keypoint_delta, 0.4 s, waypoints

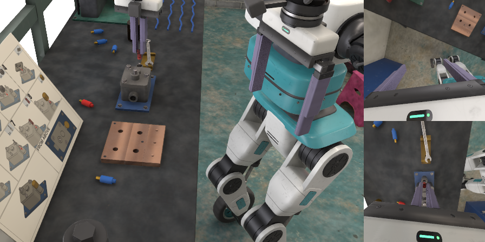R -97 604 1084, 0 100 0, 97 0 -23, 12. L 197 422 577, 0 100 0, -44 0 90, 128. Base. Camera 727, 4 63 78, 100 -6 0

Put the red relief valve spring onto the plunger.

R500512500504500499496499501 L500500500 B500500500
